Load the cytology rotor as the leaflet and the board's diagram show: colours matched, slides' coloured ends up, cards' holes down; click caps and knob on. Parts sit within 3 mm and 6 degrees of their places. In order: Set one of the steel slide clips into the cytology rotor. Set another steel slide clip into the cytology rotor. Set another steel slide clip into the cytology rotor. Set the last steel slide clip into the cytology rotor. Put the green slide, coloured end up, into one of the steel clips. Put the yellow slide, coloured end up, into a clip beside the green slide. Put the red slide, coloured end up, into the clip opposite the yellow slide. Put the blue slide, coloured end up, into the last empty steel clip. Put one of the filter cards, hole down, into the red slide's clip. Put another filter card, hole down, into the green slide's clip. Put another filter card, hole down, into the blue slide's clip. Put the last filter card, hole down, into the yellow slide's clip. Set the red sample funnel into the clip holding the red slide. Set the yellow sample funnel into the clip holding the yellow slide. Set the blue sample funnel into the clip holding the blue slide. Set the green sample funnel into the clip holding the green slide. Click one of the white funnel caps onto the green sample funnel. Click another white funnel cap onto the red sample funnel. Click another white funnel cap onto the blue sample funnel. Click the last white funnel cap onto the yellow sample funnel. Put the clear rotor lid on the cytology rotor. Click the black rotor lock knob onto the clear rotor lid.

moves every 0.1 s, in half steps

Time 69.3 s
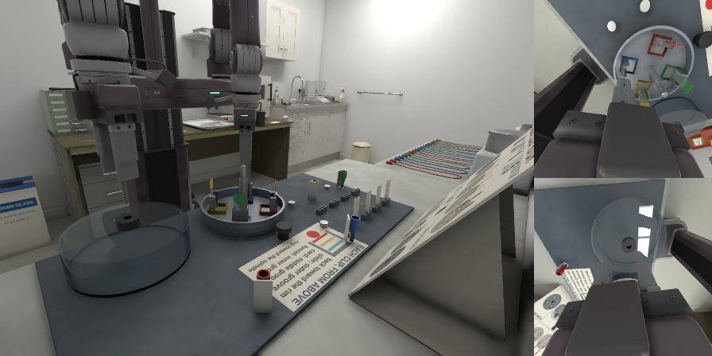C521 R444535344500600499421501562043e426417374 L488546407500600499500499400000e482423429

L500512503
hold
hold
hold
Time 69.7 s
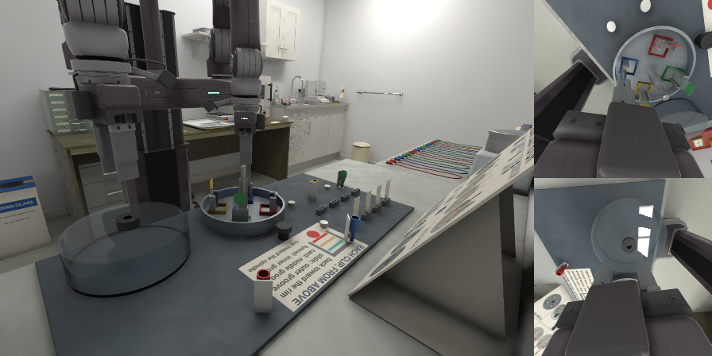C521 R444535344500600499421501562043e426417374 L488547407500600499500499400000e482424429

L499512502
L499524502
L499530502
L500530503
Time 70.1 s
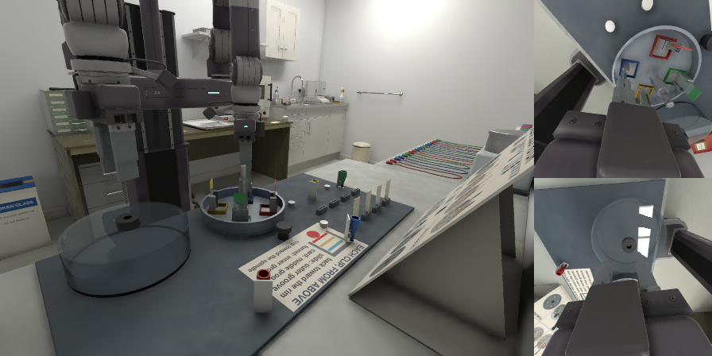C521 R444535344500600499421501562043e426417374 L488553407500600499500499400000e483428426

L500526503
L500518503
L499508502
hold
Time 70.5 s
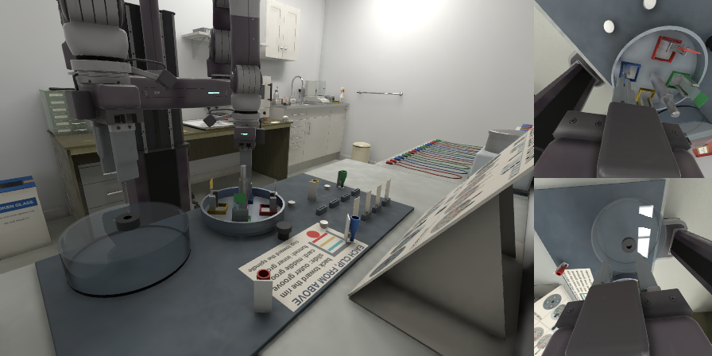C521 R444535344500600499421501562043e426417374 L488556407500600499500499400000e483432424

hold
hold
L500500503500500500513
hold
hold
